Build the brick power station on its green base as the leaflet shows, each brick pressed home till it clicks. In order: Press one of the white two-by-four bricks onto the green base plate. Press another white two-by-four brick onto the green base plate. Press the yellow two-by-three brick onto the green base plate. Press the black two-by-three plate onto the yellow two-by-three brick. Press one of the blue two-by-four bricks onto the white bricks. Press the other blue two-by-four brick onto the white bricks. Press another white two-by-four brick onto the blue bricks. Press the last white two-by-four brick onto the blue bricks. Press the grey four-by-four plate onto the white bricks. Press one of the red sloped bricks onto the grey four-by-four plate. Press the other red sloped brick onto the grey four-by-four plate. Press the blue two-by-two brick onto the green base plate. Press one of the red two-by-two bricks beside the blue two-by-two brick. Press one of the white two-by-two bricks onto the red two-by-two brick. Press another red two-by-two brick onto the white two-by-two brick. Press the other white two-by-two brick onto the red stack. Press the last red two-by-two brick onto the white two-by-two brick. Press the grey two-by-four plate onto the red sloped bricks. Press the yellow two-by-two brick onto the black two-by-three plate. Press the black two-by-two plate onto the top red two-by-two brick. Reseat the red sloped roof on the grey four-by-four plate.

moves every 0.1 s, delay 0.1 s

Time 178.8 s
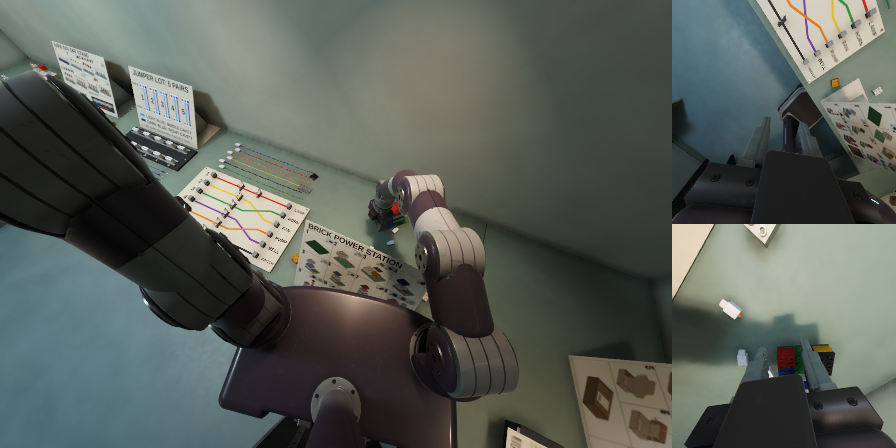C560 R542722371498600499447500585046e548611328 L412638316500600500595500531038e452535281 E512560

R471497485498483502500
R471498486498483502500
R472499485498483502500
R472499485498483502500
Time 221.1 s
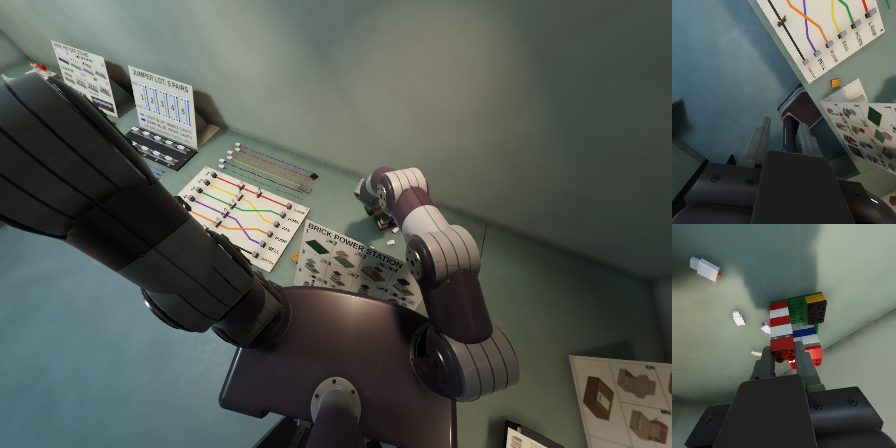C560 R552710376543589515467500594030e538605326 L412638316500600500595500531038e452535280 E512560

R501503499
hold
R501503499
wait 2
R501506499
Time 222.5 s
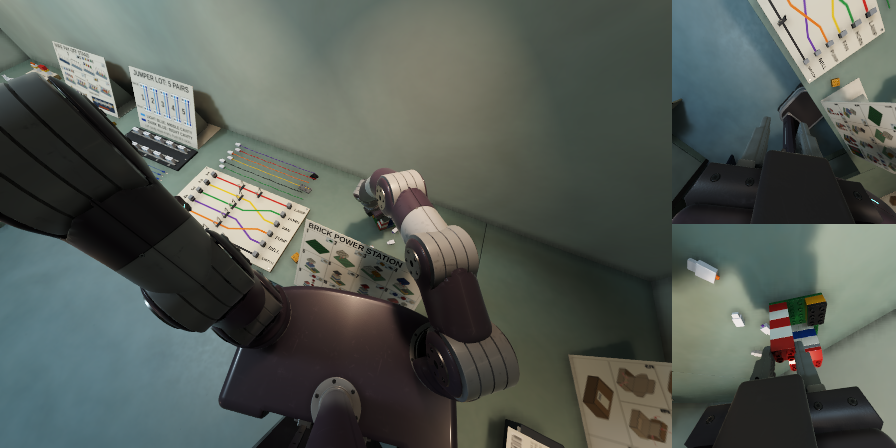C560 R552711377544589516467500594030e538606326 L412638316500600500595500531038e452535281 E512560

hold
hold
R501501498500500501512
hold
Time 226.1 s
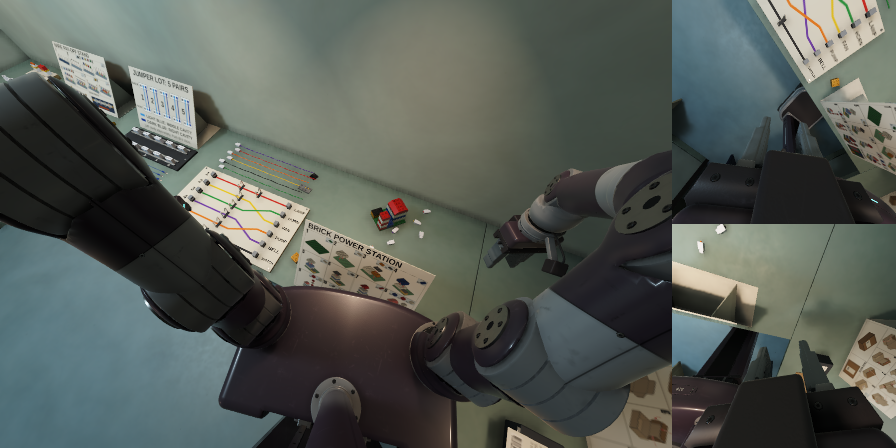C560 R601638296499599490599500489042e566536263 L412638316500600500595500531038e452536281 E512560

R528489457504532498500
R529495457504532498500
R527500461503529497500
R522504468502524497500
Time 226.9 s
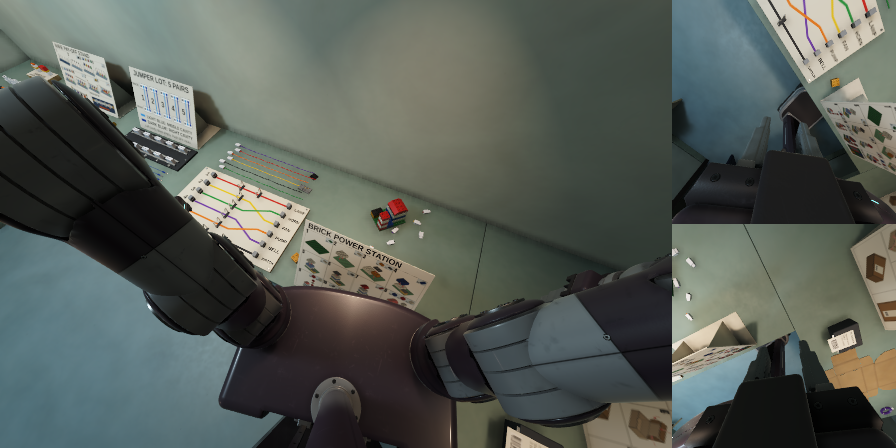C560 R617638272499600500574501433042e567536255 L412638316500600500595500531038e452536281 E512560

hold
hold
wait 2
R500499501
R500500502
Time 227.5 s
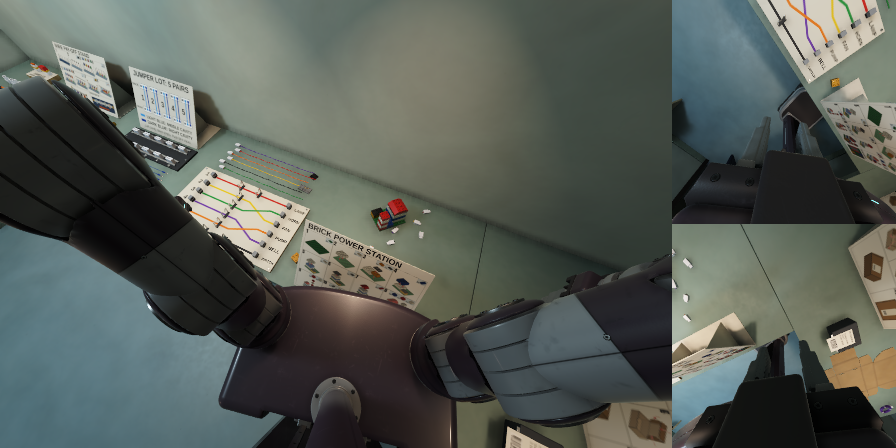C560 R617638272500600500574500433042e567536255 L412638316500600500595500531038e452536281 E512560

R500500501
hold
hold
B502500496
B509502484
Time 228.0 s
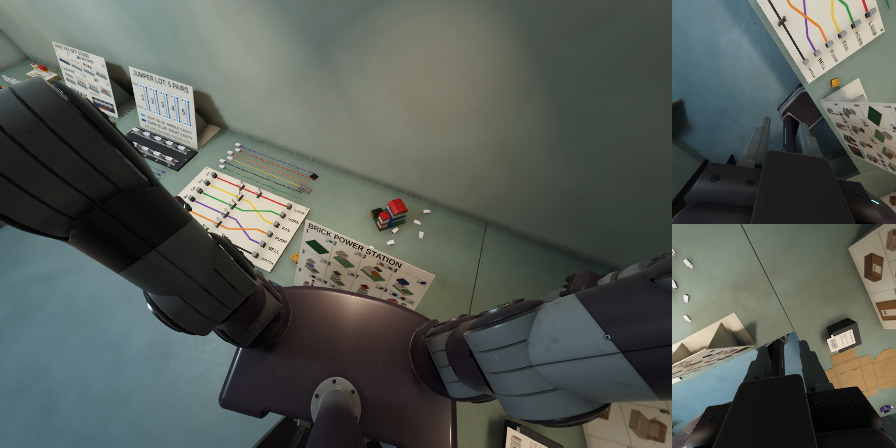C560 R617638272500600500574500433042e567536255 L412638316500600500595500531038e452536281 E512560

B518503469
B526504454
B532505443
B537506436
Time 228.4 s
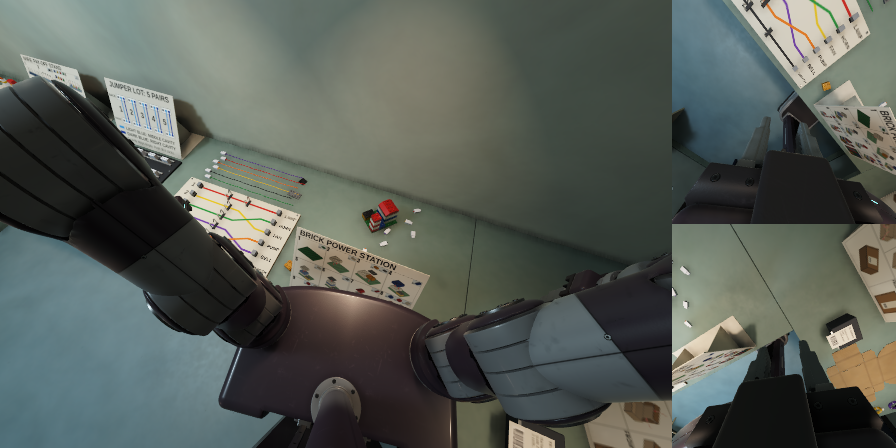C560 R618638273500600500574500433042e568536257 L412638317500600501595499531038e452536283 E512560

B538506433
B536506435
B533505442
B527504453
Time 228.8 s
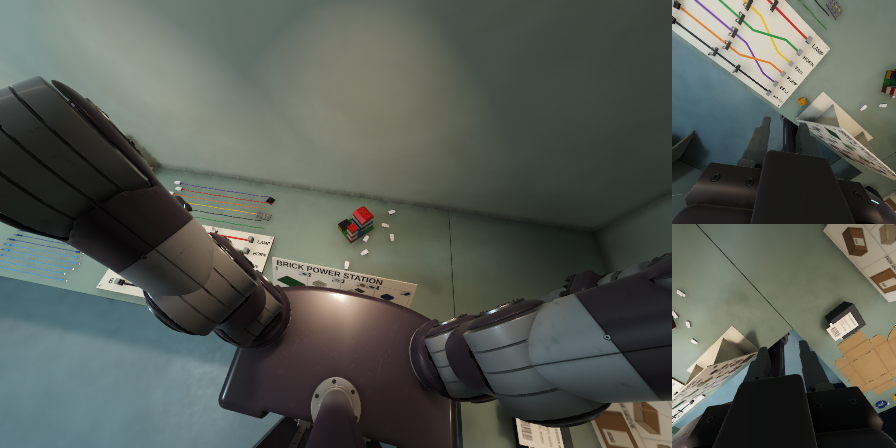C560 R618638272500600500574500433042e568536255 L412638316500600500595500531038e453536283 E512560

B518503467
B509501484
hold
hold
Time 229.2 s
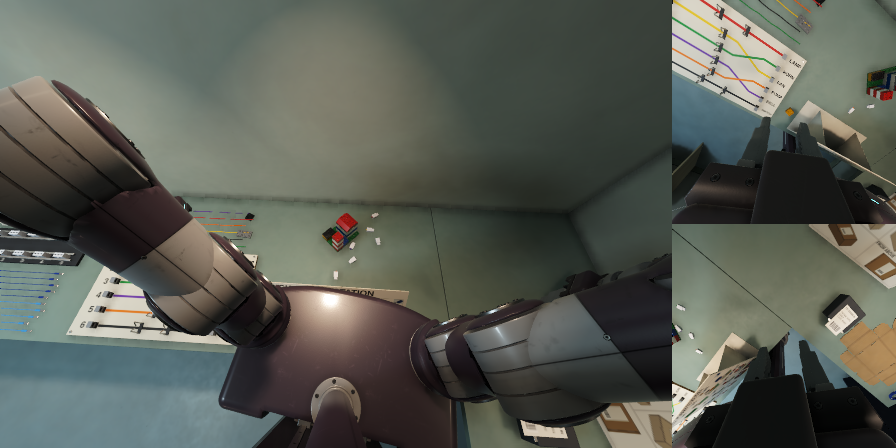C560 R617638271500600500574500433042e567536254 L412638315500600500595500531038e452536279 E512560

hold
hold
hold
L499500508500496500503
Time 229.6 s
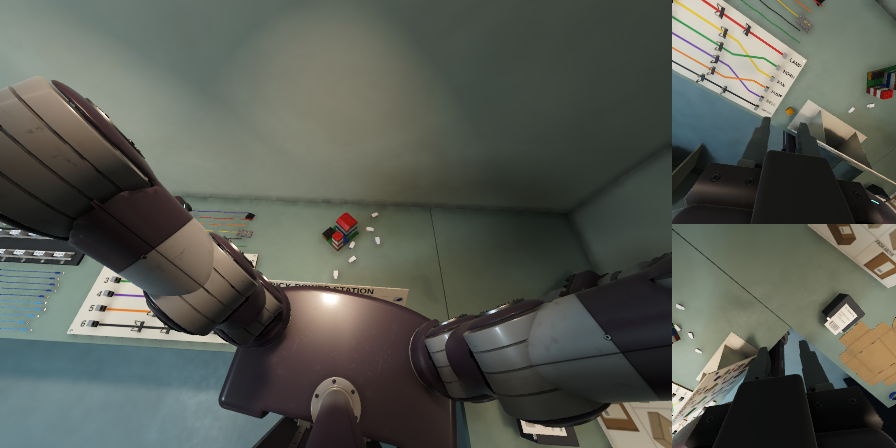C560 R617638272500600500574500433042e568536256 L412638316500600500595500531038e452536281 E512560

L498500513500492500500
L497502520500489500500
L496506526500485500500
L495515530500483500500
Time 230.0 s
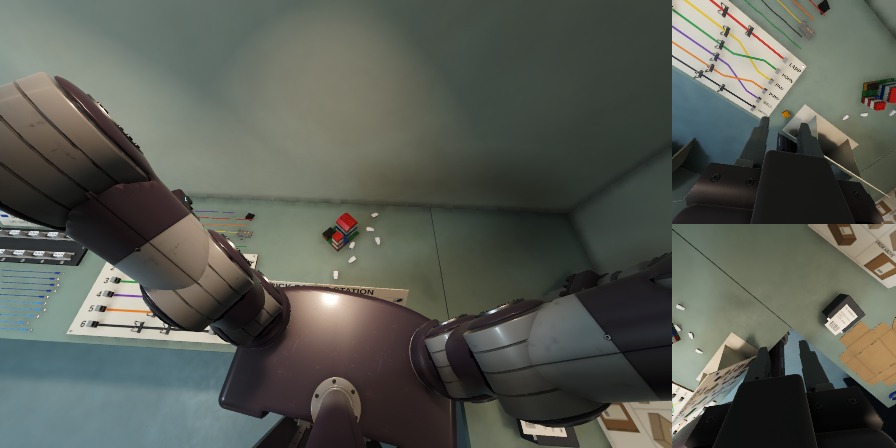C560 R617638272500600500574500433042e567536256 L411639323500600500590500543041e448538287 E512560

L495525531500483500500
L495531532501483500500
L495534531501482500500
L496537530501482501500
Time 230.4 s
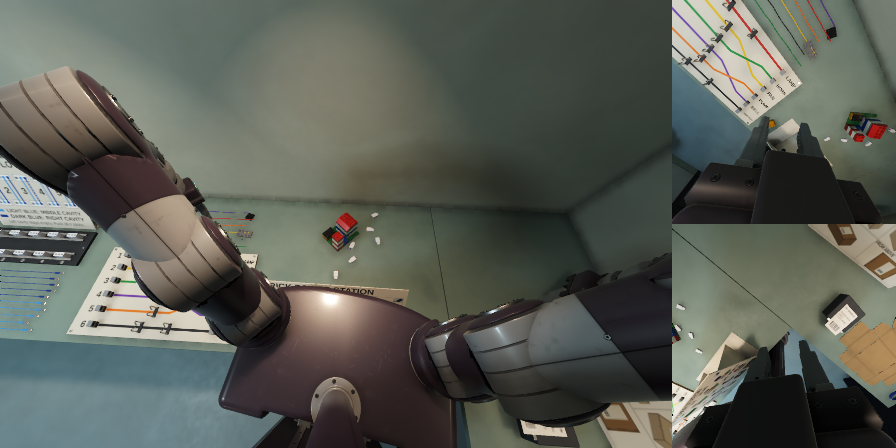C560 R618638272500600500574500433042e568536255 L409651337501600499575500566041e439545301 E512560

L496540529501483501500
L496542528501484500500
L496543527501485500500
L496544525501486501500
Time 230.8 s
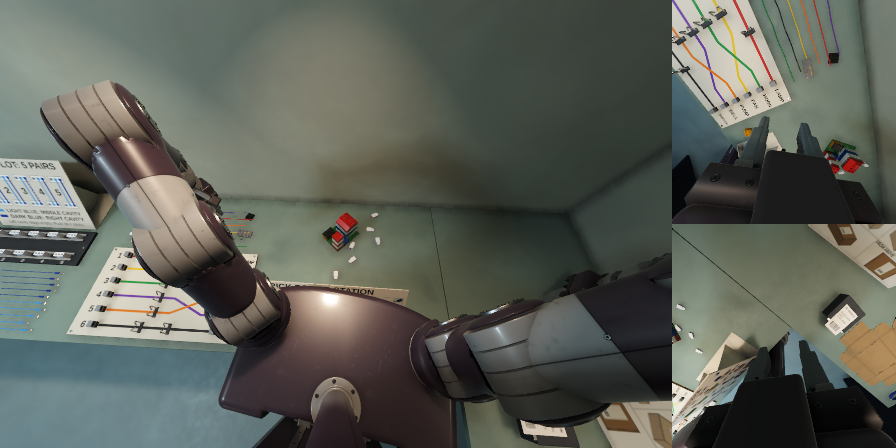C560 R618638272500600500574500433042e568536255 L407669349501600499556501583041e431559316 E512560

L497544524502487501500
L497545522502487501500
L497546520501488500500
L497546519501489500500
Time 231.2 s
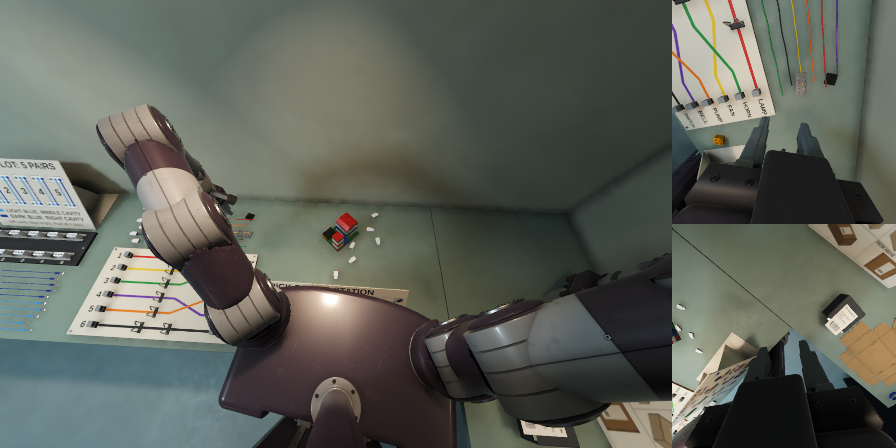C560 R618638272500600500574500433042e568536255 L406689360501600499538501592041e427576328 E512560

L497546518501490501500
L498547516501491501500
L498547514502492501500
L498543510502493501500
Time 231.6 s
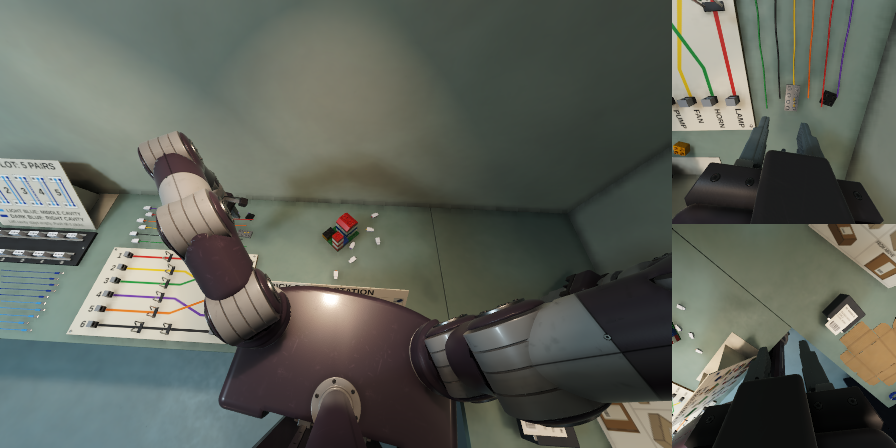C560 R618638272500600500574500433042e568536255 L404710368501600499524501597041e424597336 E512560

L499536507501495500500
L500525504
L500514501501499501500
L500506500
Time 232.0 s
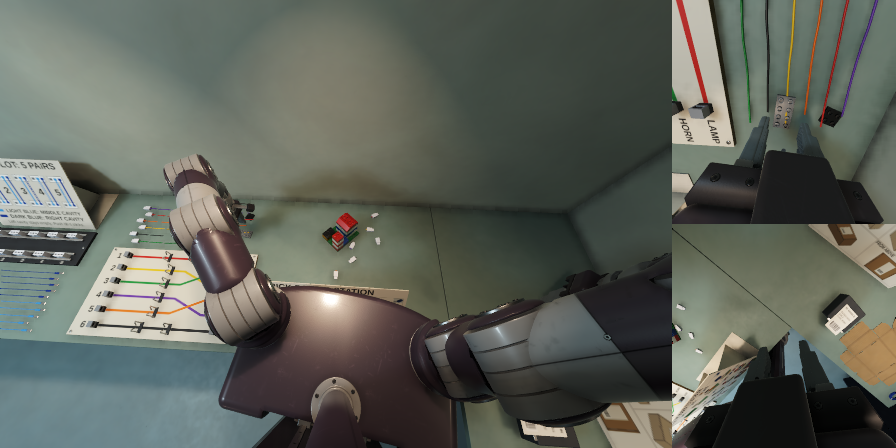C560 R618638272500600500574500433042e568536255 L404724370501600499518501598041e424609338 E512560

L500501499
L500499499501500500500
hold
hold
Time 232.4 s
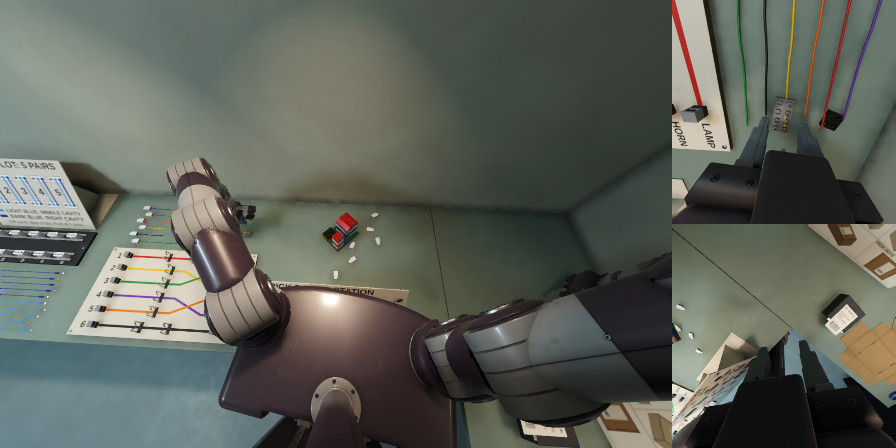C560 R618638272500600500574500433042e568536255 L404725371500600500517500598041e424609338 E512560

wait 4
L501498499
L502498499
hold
hold
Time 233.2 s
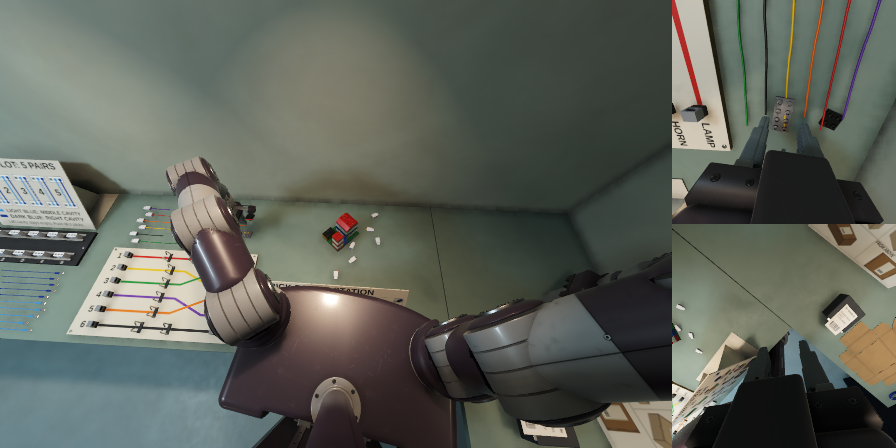C560 R618638272500600500574500433042e568536255 L404725371500600500517500598041e424609338 E512560

hold
L501508498
L501517498500499500500
L501520498
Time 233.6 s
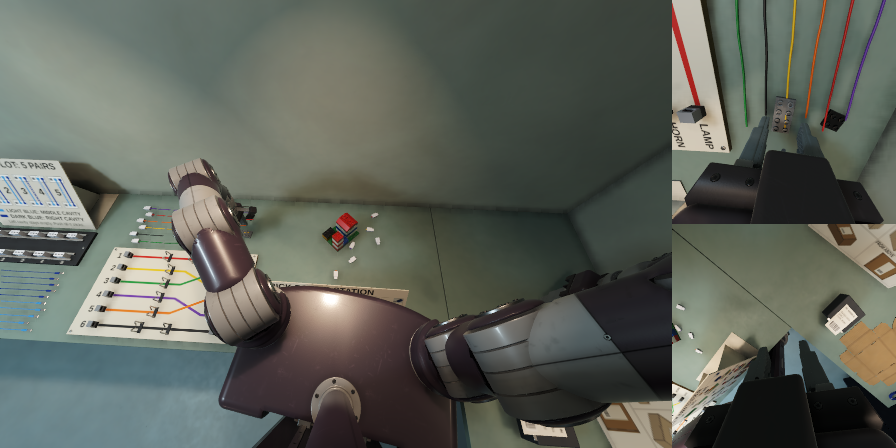C560 R618638272500600500574500433042e568536255 L405728370500600500517500598041e424610338 E512560

L501518499
L500513499
L500507499
hold
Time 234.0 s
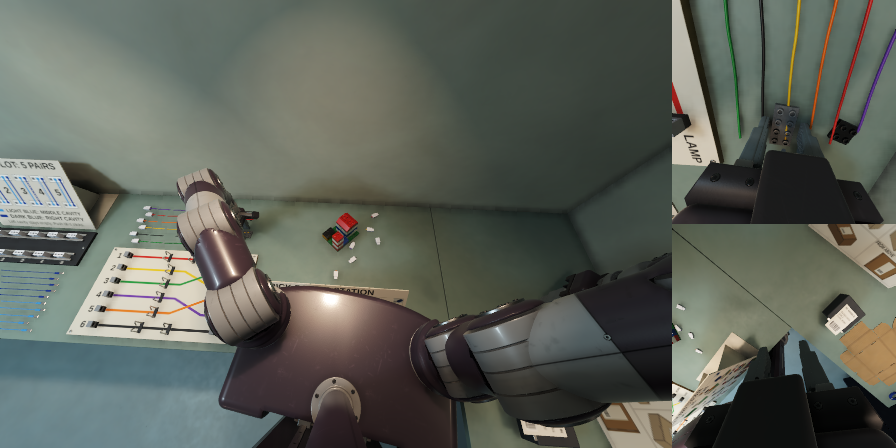C560 R618638272500600500574500433042e568536255 L405735370500600500517500599041e424619338 E512560

hold
hold
L501499499500500500460
hold
hold
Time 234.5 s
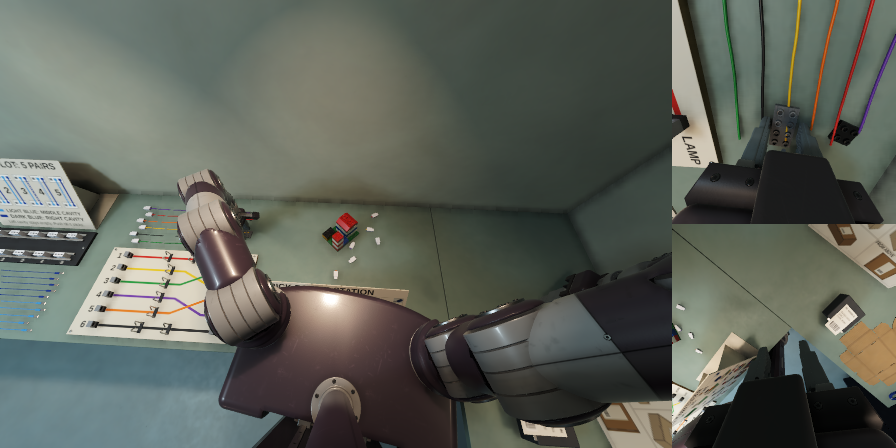C560 R618638272500600500574500433042e568536255 L405735370500600500517500599030e424619338 E512560

hold
L503499499
L508498499
L515498499
L521498499
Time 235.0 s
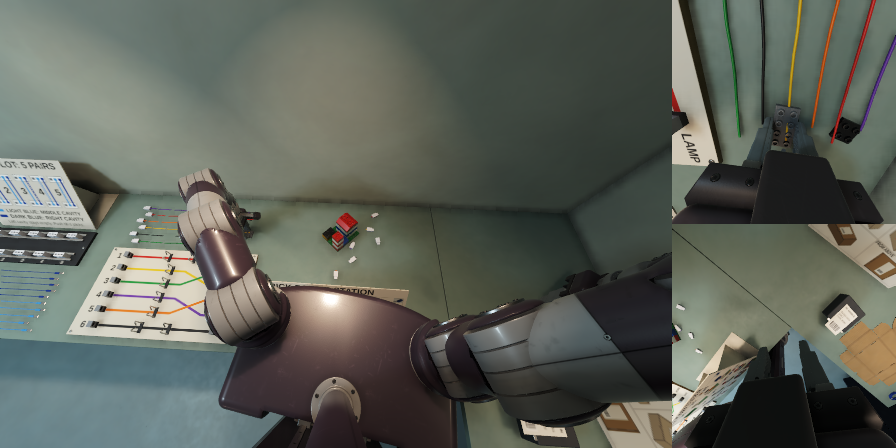C560 R618638272500600500574500433042e568536255 L407735370500600500517500599030e426617339 E512560

L525498497
L525497497
L523493498500501500500
L520487500500502500500
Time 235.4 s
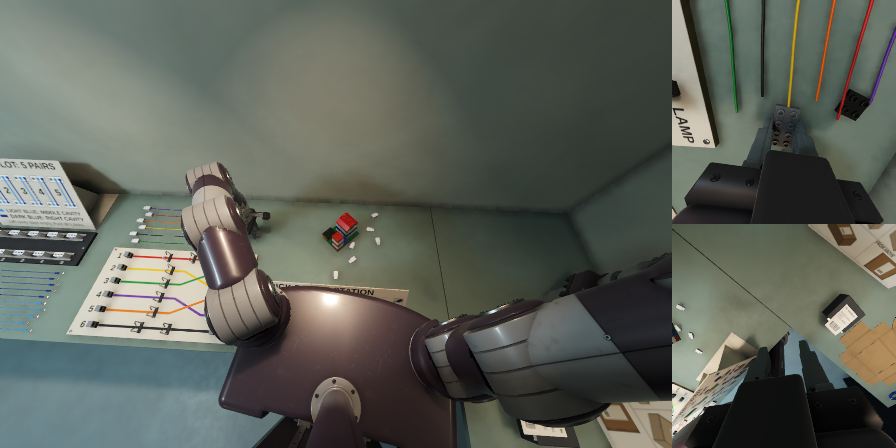C560 R617638272500600500574500433042e567536255 L418734369500600500517500599030e432613341 E512560

L523482500500504499500
L532479501500506499500
L540478501500508500500
L545479501499509500500
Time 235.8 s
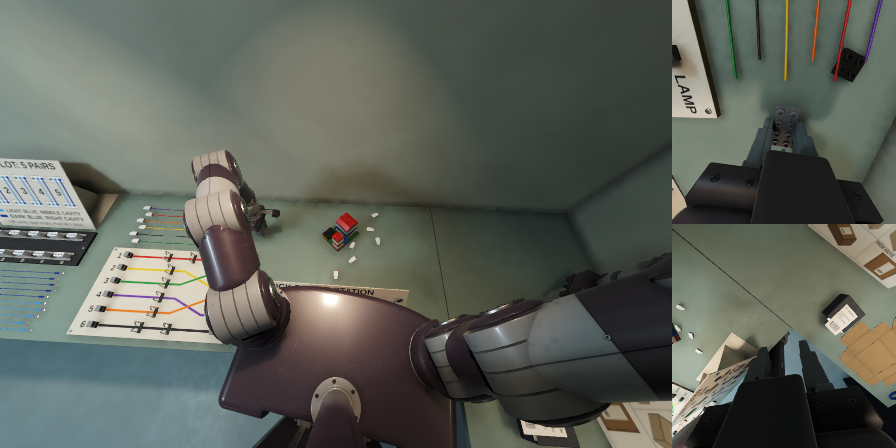C560 R618638272500600500574500433042e568536255 L430726370500600500524500597030e441603343 E512560

L547480501499510499500
L547481501500510499500
L547483502500509499500
L548485501499509499500
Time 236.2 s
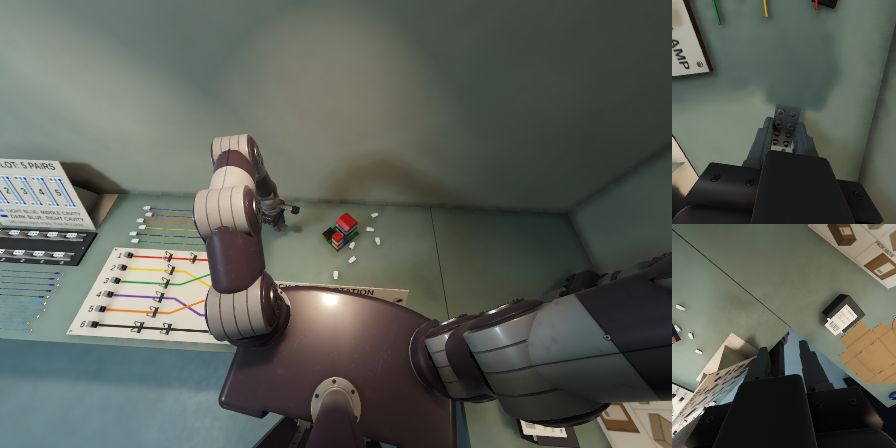C560 R617638272500600500574500433042e567536255 L448719371499600500536500593030e452597344 E512560

L549486501499510499500
L549486502500510499500
L549487502500510499500
L549488502500510499500
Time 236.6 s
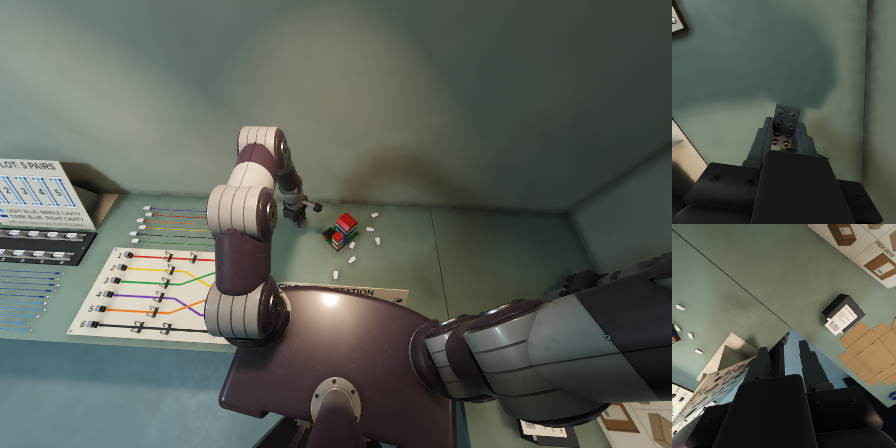C560 R617638272500600500574500433042e567536255 L472712372500600500551500586030e471590343 E512560

L549489502500510499500
L549490502500510499500
L549492502500510499500
L549494502500510499500
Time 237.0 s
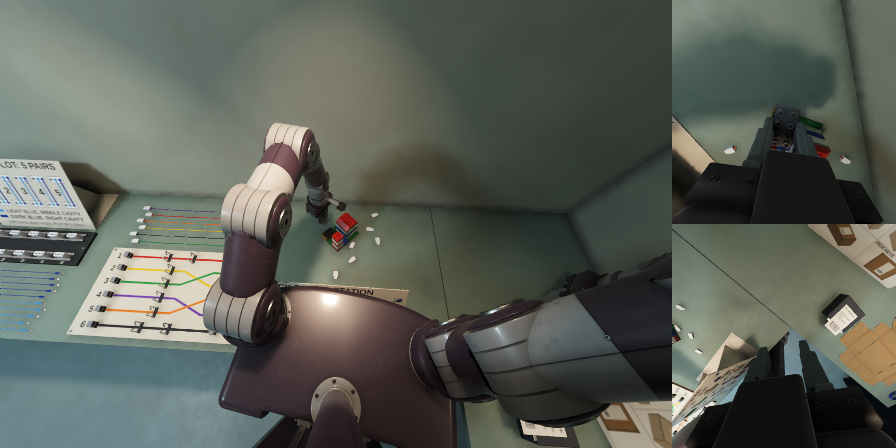C560 R617638272500600500574500433042e567536255 L491708373500600500562500578030e482589340 E512560

L547497503500509499500
L541501502500508499500
L530504501500507499500
L516507501
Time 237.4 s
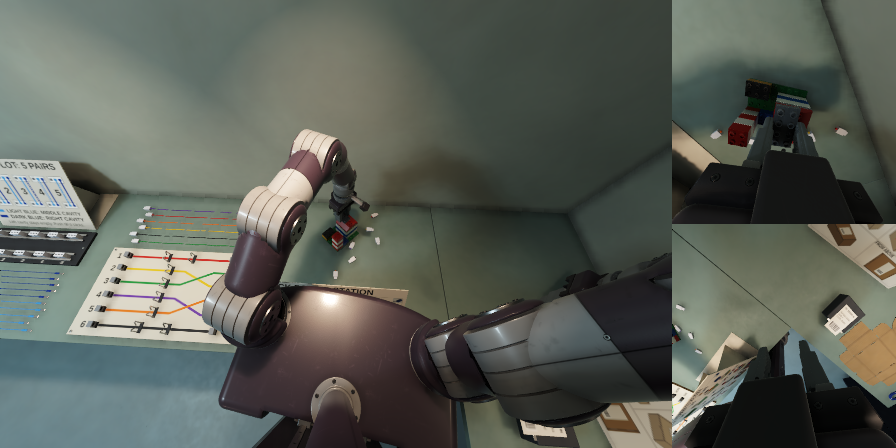C560 R617638272500600500574500433042e567536255 L511707374500600500572500569030e494592338 E512560

L506506500
hold
hold
hold
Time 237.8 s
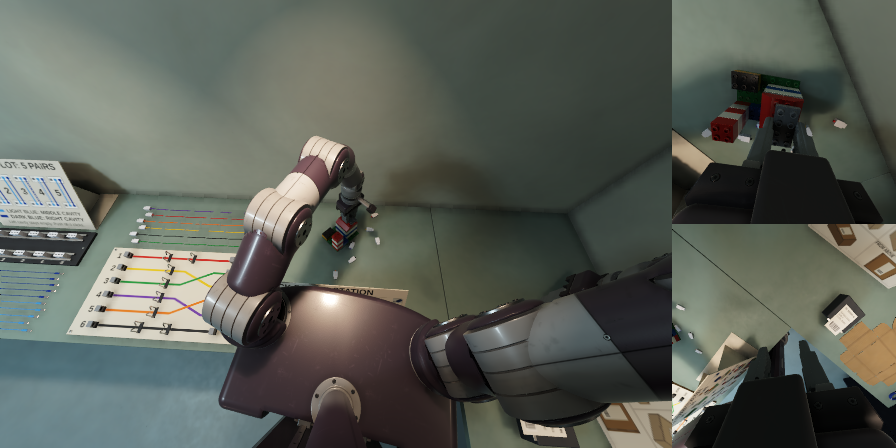C560 R617638272500600500574500433042e567536255 L515709374500600500574500567030e497595338 E512560

hold
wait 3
L498500500
hold
hold
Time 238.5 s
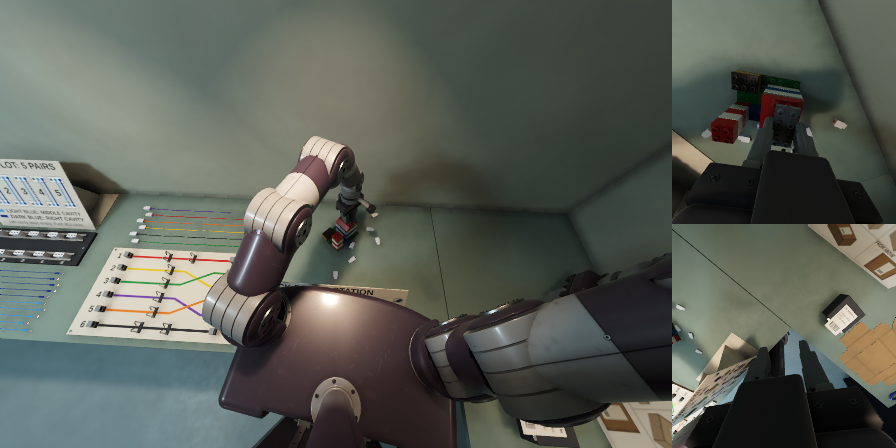C560 R617638272500600500574500433042e567536255 L515710374500600500574500567030e496595338 E512560

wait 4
L496501497
L494503496
L496503497
L498502499
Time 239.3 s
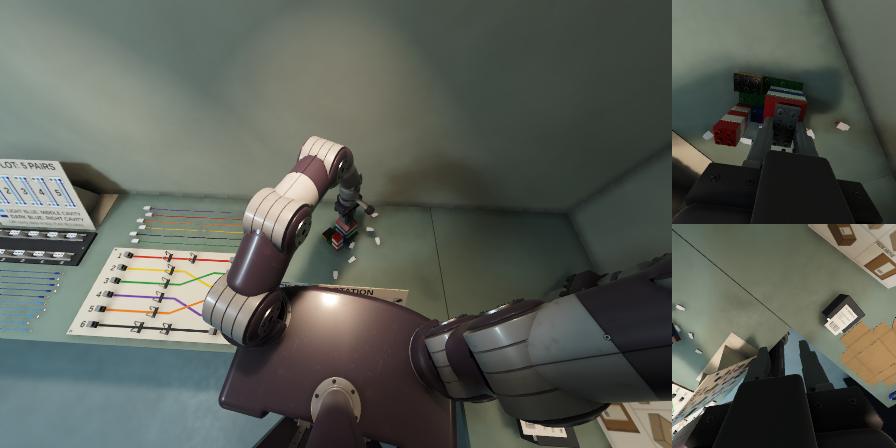C560 R617638272500600500574500433042e567536255 L514711374500600500574500567030e496596338 E512560

L499502500
L499503500
L499503499
L499503499
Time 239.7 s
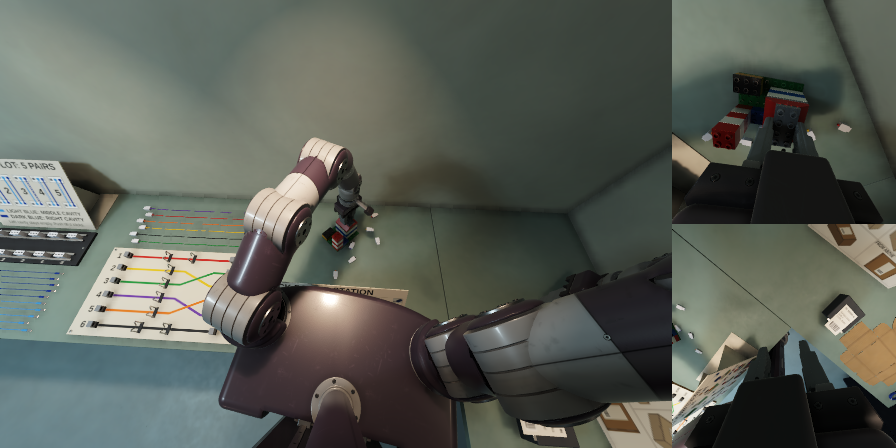C560 R617638272500600500574500433042e567536255 L514712374500600500574500567030e496597338 E512560

hold
hold
hold
L499499499
L499496499
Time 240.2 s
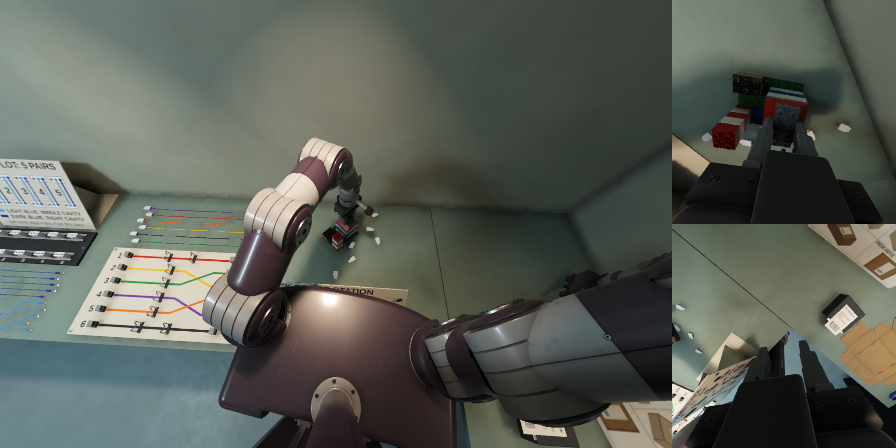C560 R617638272500600500574500433042e567536255 L514712374501600500574500567030e496597338 E512560

hold
hold
L499499498500499500500
hold
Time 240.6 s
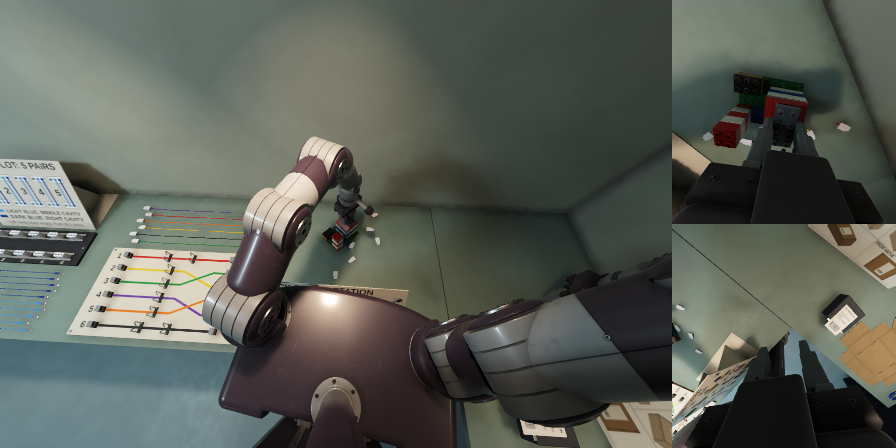C560 R617638272500600500574500433042e567536255 L514711373500600500574500567030e496596338 E512560

hold
hold
L499502499
L499503499
L499503500
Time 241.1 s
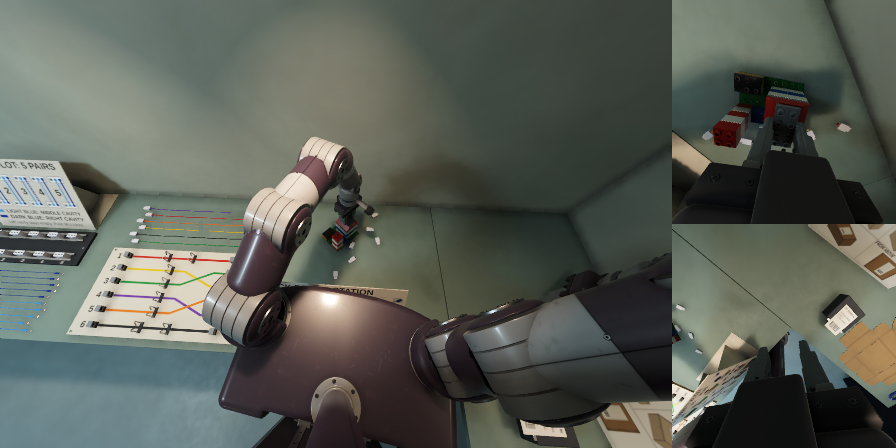C560 R617638272500600500574500433042e567536255 L514712373500600500574500568030e496596338 E512560

L499502500
hold
L499503499500500500500
hold
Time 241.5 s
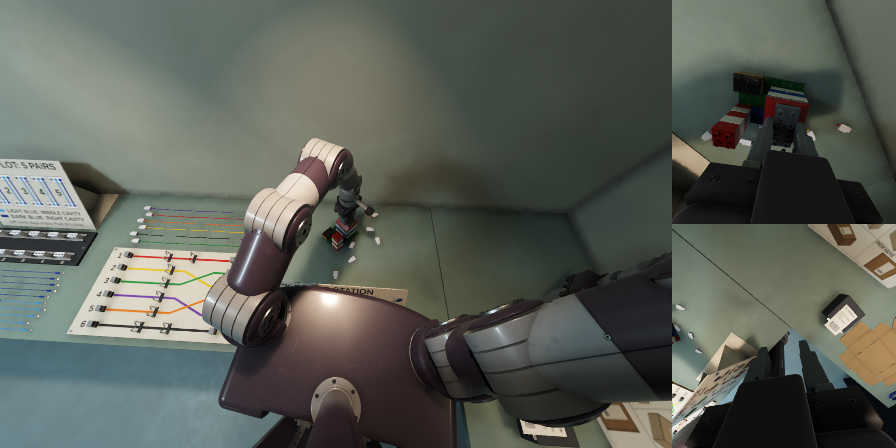C560 R617638272500600500574500433042e567536255 L514712374500600500574500568030e496597339 E512560

hold
L499507499
L499512499
L499514499
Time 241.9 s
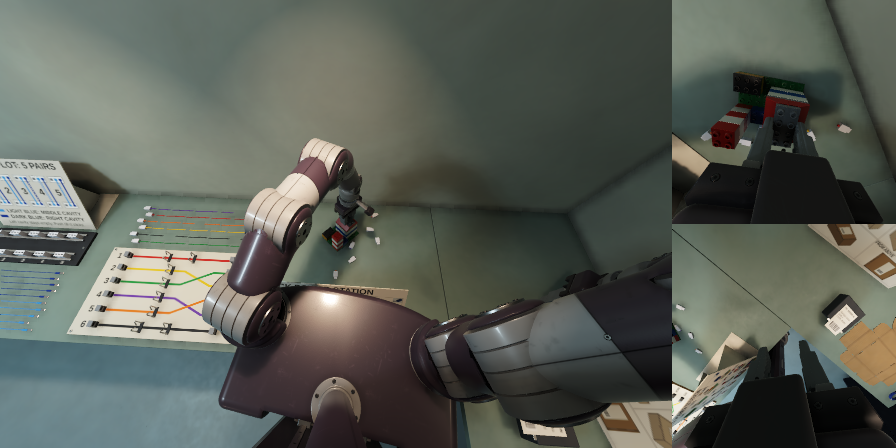C560 R617638272500600500574500433042e567536256 L514712374500600500573500568030e496597339 E512560

L499514499
L499514499
L499513499
L499507499
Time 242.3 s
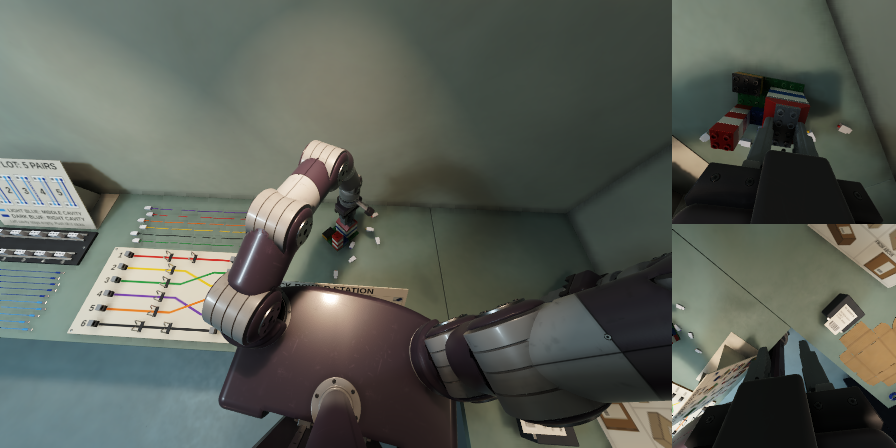C560 R617638272500600500574500433042e568536257 L514713375500600500574500568030e497598340 E512560

L499502499
L499501499
hold
hold
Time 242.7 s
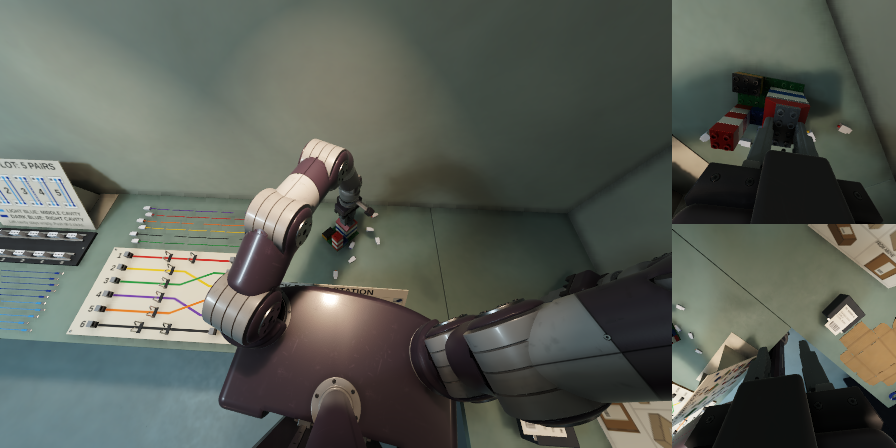C560 R617638272500600500574500433042e567536255 L514713374500600500573500568030e496597338 E512560

L499500499500500500510
L499500499499500500507
hold
hold
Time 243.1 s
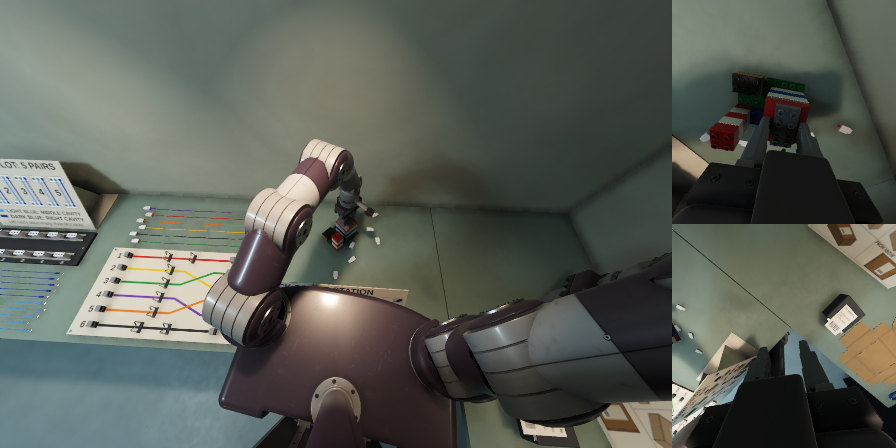C560 R617638272500600500574500433042e567536255 L514713373500600499573500568037e496598338 E512560

L499498499
L499489499
L497480497
L486480487499498498500
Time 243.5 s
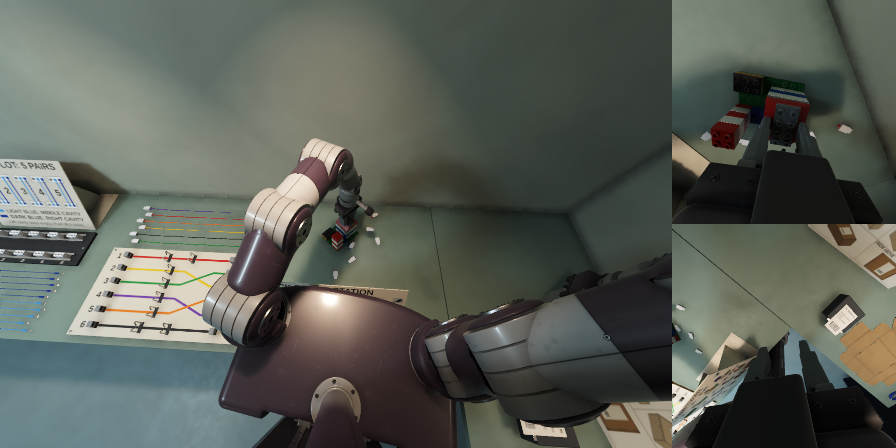C560 R617638272500600500574500433042e567536255 L514710373500600500574500568037e496594337 E512560

L473485477497496497500
L463492472496495496500
L456497472495495496500
L453499474495494496500
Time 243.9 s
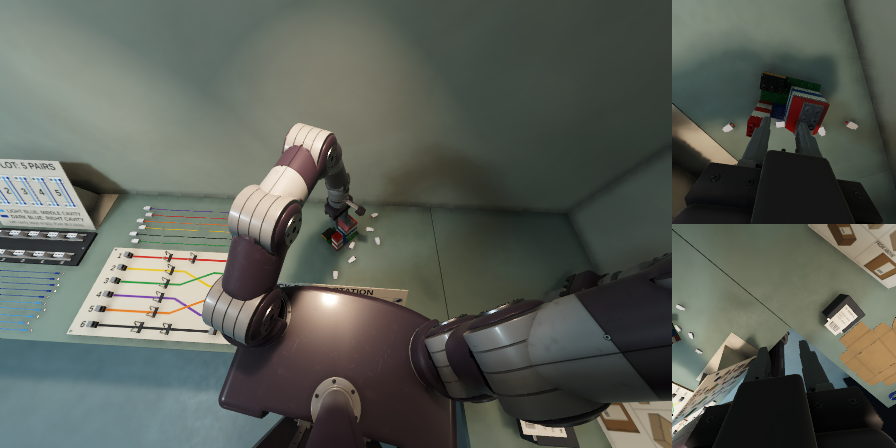C560 R617638272500600500574500433042e567536255 L501705364505600496569499572037e485584337 E512560

L452500476496494496500
L452501477496495496500
L452501478496495496500
L451501478496495496500
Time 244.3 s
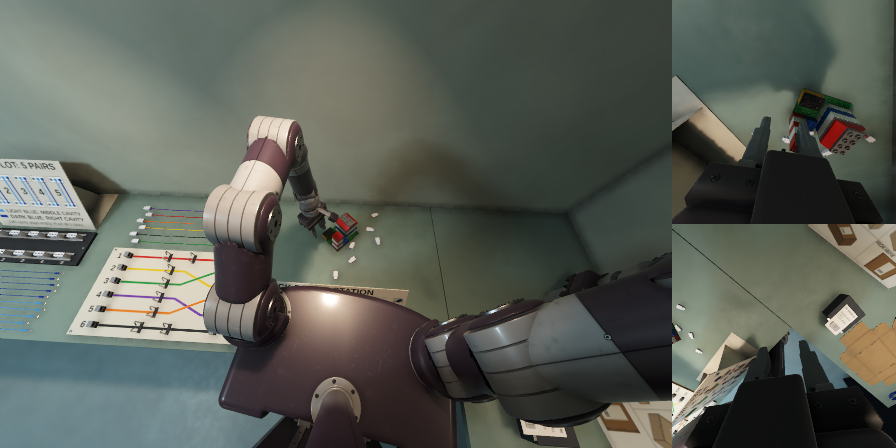C560 R617638272500600500574500433042e567536255 L481705354513599491563499578037e468582336 E512560

L452501477496494496500
L452502477496494496500
L453502475496495496500
L455503473496495496500
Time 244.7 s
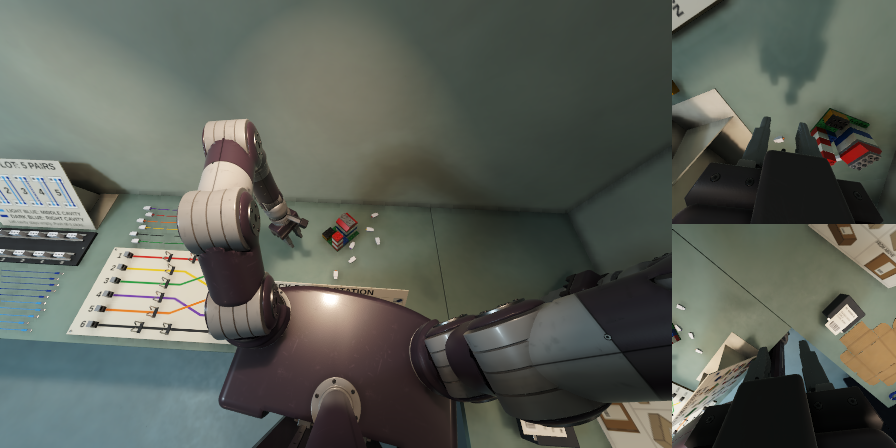C560 R617638272500600500574500433042e567536255 L462705346520597487557499582037e454582335 E512560

L457504470496494496500
L461505465496494495500
L465505460496494495500
L471507456497495496500
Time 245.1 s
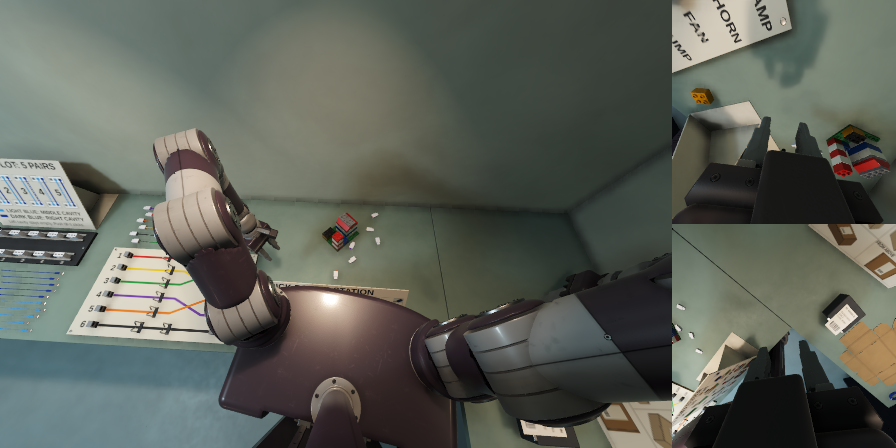C560 R618638272500600500574500433042e568536255 L442707331530594484548499588037e429585326 E512560

L478508453497495496500
L485509451497495496500
L490511449497496496500
L495513449497496496500
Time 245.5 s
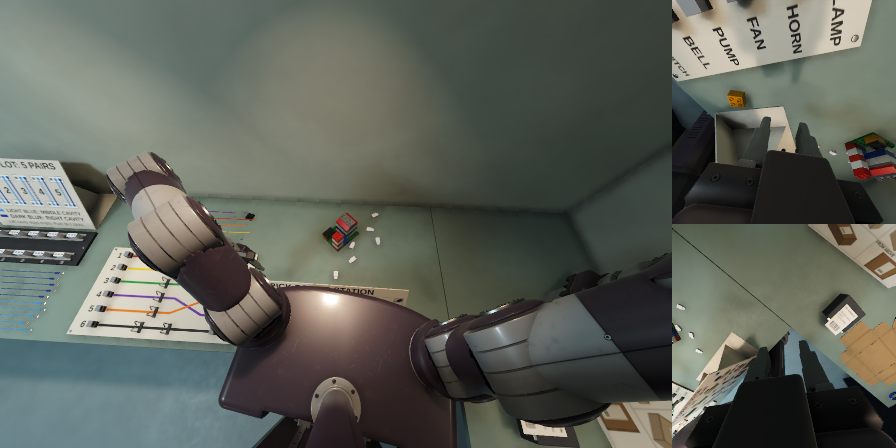C560 R618638272500600500574500433042e568536255 L433711310539591484541499591037e414590314 E512560

L500516450497496497500e471519470
L503518457497497498500e475522475
L505519468498498499500
L503517481
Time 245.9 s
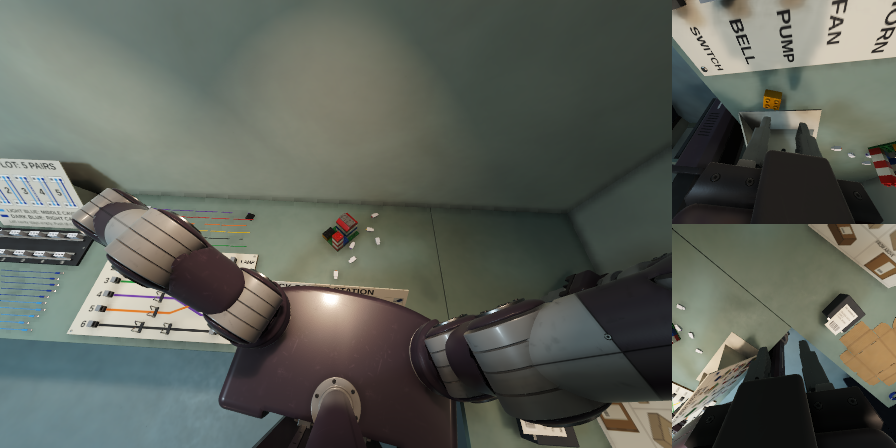C560 R618638272500600500574500433042e568536256 L433718291545588484535499594037e403599301 E512560

L502512491499500500500
L501506497
hold
L500500500
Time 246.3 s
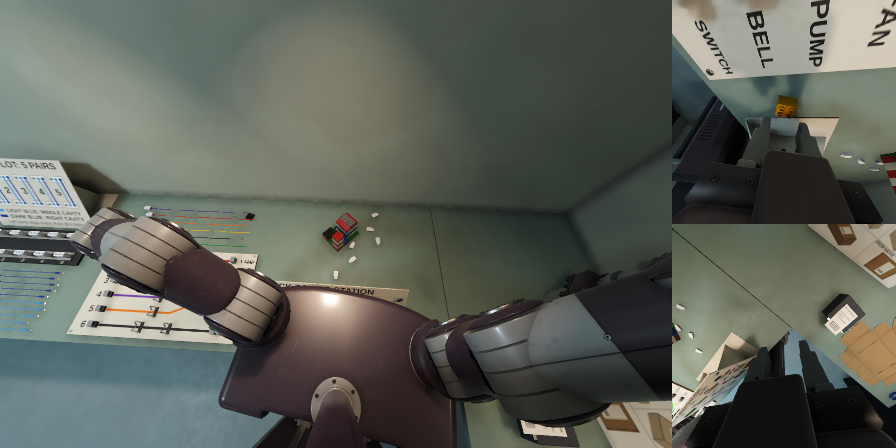C560 R618638272500600500574500433042e568536255 L434722287545588484535499594037e401603300 E512560

hold
hold
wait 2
L501500501
hold
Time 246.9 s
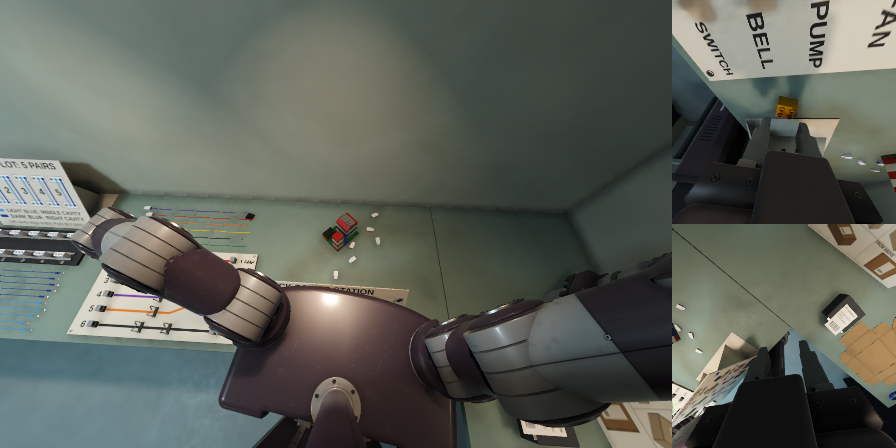C560 R618638272500600500574500433042e568536255 L434723287545588483535500594037e401603300 E512560

hold
hold
L501499499500500500508
hold
L500500500
